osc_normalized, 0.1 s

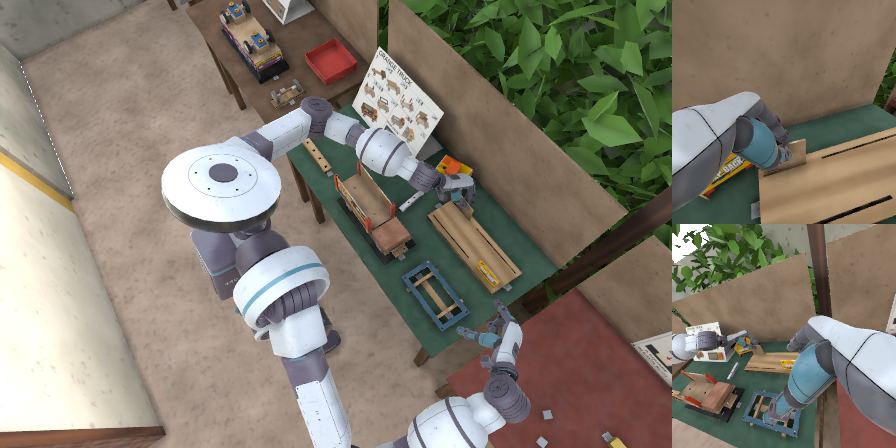R 447 -505 330, 0 76 -65, 100 0 0, 79, tips 21 -10 153, 22 125 154, 8 54 93. L 754 -137 104, 10 -41 -91, -99 -1 -11, 0, tips 21 -48 153, 30 -66 155, 5 -68 154. Base. Camera 54 -559 1574, 16 39 -91, 84 -54 -9

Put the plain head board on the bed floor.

[0.000, 0.000, 0.000, 0.000, 0.000, 0.000, -0.34, 0.000, 0.000, 0.000, 0.000, 0.000, 0.000, 0.000, 0.000, 0.000, 0.000, 0.000, 0.000, 0.000, 0.000, 0.000, 1.00, 0.000, 0.000, 0.000, 0.000, 0.000, 0.000, 0.000, 0.000, 0.000, 0.000, 0.000, 0.000]
